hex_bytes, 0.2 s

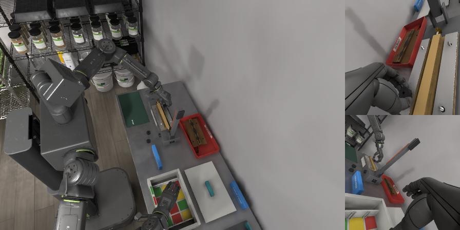R 42 937 266, 17 89 42, 34 -45 83, 81, tips 13 -11 103, 18 89 104, 3 89 105, -11 90 102, -24 88 86. L 21 1044 845, -1 100 1, -95 -2 32, 16, tips 14 -26 104, 20 -54 105, 5 -55 106, -8 -35 47, -18 -35 43. Base. Camera 1978, 5 80 59, 100 -7 0

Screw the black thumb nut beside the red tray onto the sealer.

8008008008008008000008008008008008008008008008008008008008008008007FC7F67FB7FA7FCB61FBA800800800800800800800800800800800800800800800800800800
